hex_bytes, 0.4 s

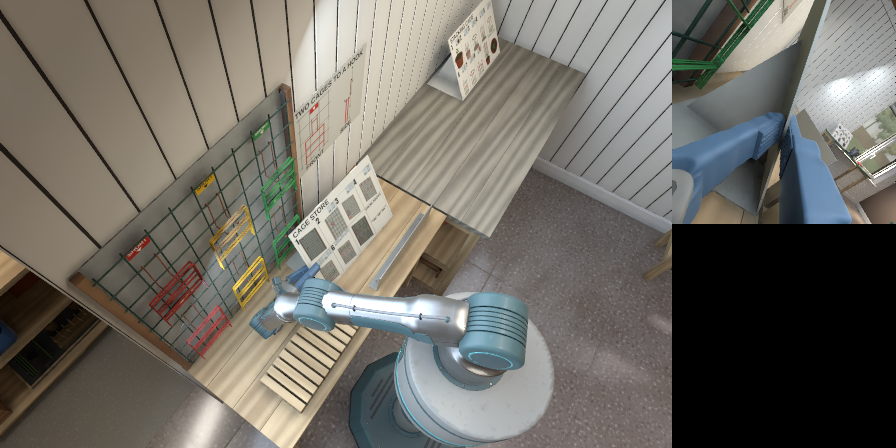R -42 1353 611, 62 0 79, 68 -50 -54, 2. Base. Camera 1467, 2 87 50, 100 -2 0

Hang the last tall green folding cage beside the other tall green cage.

7EA82B5718548357E0FFF800800800
